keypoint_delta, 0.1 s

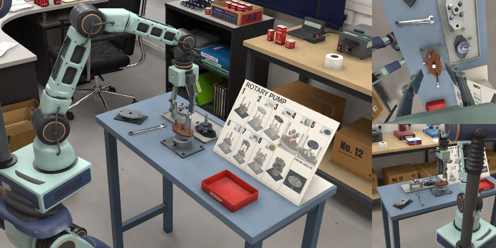R 2 824 1565, 0 100 1, 78 0 63, 71. Base. Camera 981, 1 49 87, 100 -2 0

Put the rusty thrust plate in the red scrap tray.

R500543500500500500500500500 B500500500
